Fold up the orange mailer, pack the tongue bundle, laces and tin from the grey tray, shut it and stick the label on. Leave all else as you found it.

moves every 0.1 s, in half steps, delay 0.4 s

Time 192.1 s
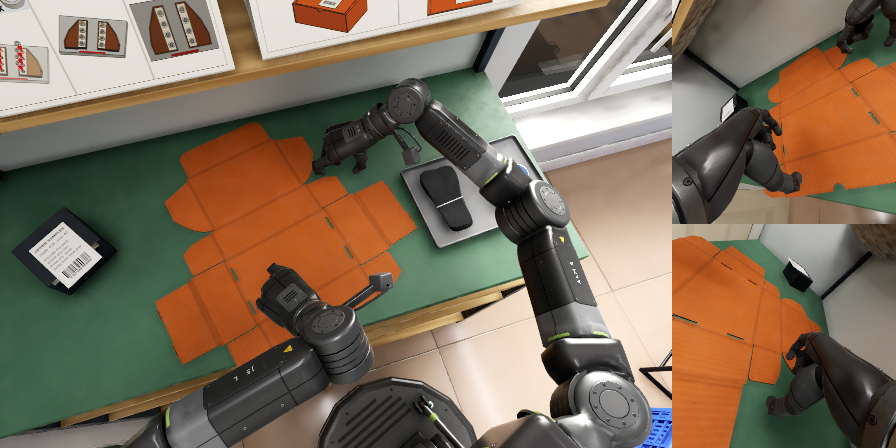C567 R506690359487599496403486478039t516507621i515579611m506543575r490540566l479539560e593663322 L485671284494600506569508428039t516493621i516421611m506456575r490460566l479461560e440627218

Rt499497494i499505501m500500501r500500501l500500501 Lt500502494i499495501m500500501r500500501l500500501e493506486
Rt501497495
hold
Lt500501499
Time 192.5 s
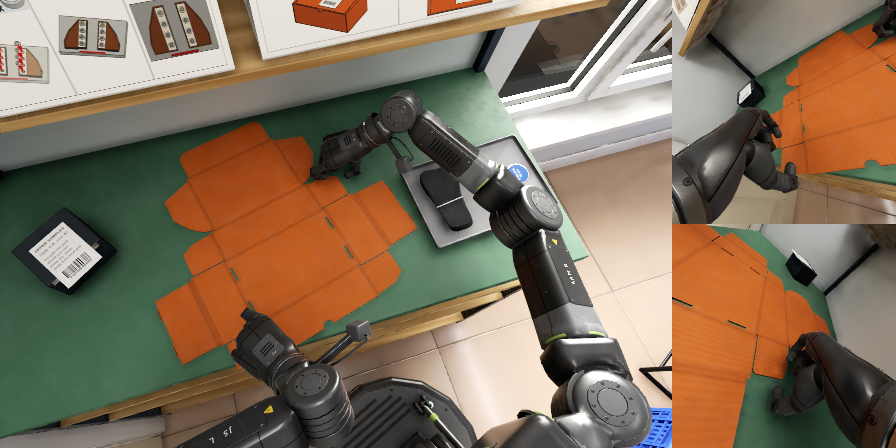C567 R505697360486599497403486478025t516518613i517573607m506543574r490540565l479539559e592666321 L476675267490599509574514435025t516482613i517427607m506456573r490460565l479461558e433625204

Rt501498498
hold
Rt501497498 L501496496
hold
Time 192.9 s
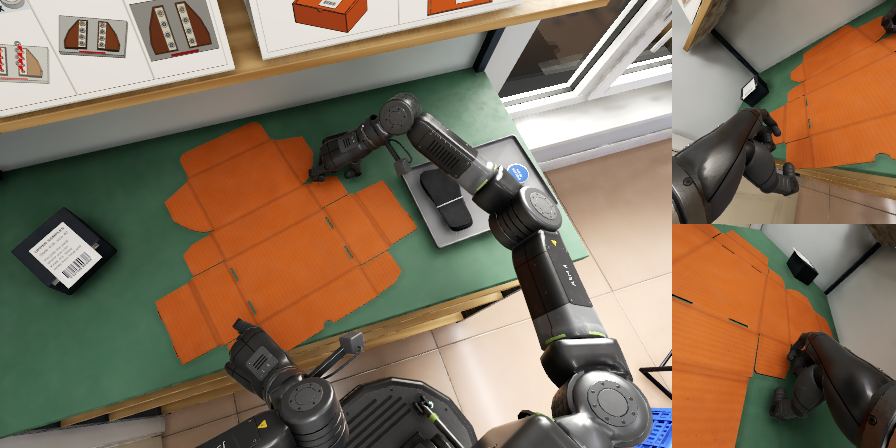C567 R505699360487599497403486478029t516517607i516577608m506543574r490540566l478539560e592666321 L474675265490599509575514435029t516483607i516423608m506456574r490460566l479461559e432626202

hold
hold
R499500498
R499502498
R501504497t500496499 L499498498
